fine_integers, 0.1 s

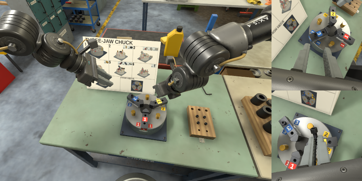R 477 -104 200, 45 22 -86, 44 -90 0, 5. L 483 104 262, 16 -62 -77, -97 -25 0, 28. Base. Camera 126 1 647, 62 0 -78, -1 -100 0
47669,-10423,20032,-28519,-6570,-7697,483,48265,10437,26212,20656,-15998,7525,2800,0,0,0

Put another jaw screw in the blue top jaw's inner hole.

47859,-8327,20447,-25811,-10801,-8000,0,48020,7724,26224,18098,-17412,7350,2800,-6,0,-1
